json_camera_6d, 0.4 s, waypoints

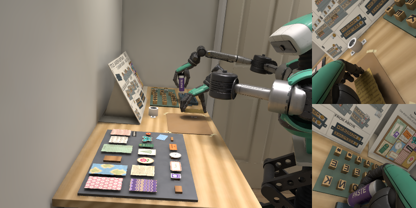R 148 -109 1559, 1 97 26, -96 -7 29, 24, tips 15 26 124, 24 65 125, 6 64 125, -10 43 56, -22 42 51. L 187 29 1340, -8 98 17, 100 8 1, 96, tips 15 11 123, 21 -102 126, 4 -103 126, -12 -97 121, -28 -97 106. Base. Camera 440, 6 -96 -28
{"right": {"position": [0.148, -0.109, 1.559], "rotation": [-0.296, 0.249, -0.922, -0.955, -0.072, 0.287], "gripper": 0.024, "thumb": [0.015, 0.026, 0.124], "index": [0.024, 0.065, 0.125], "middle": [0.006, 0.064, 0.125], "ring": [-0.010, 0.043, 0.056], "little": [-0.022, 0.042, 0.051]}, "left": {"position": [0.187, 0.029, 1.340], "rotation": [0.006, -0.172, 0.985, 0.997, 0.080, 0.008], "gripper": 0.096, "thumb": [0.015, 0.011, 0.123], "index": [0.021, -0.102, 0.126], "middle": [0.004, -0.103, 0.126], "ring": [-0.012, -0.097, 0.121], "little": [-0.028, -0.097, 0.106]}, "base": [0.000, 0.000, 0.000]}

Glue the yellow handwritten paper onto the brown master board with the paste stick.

{"right": {"position": [0.148, -0.109, 1.558], "rotation": [-0.295, 0.249, -0.922, -0.955, -0.071, 0.287], "gripper": 0.009, "thumb": [0.016, 0.041, 0.120], "index": [0.022, 0.056, 0.123], "middle": [0.006, 0.059, 0.123], "ring": [-0.010, 0.042, 0.056], "little": [-0.022, 0.042, 0.051]}, "left": {"position": [0.191, 0.052, 1.356], "rotation": [0.007, -0.176, 0.984, 0.997, 0.081, 0.007], "gripper": 0.096, "thumb": [0.015, 0.010, 0.124], "index": [0.021, -0.101, 0.125], "middle": [0.004, -0.103, 0.126], "ring": [-0.012, -0.097, 0.121], "little": [-0.027, -0.097, 0.106]}, "base": [0.000, 0.000, 0.000]}
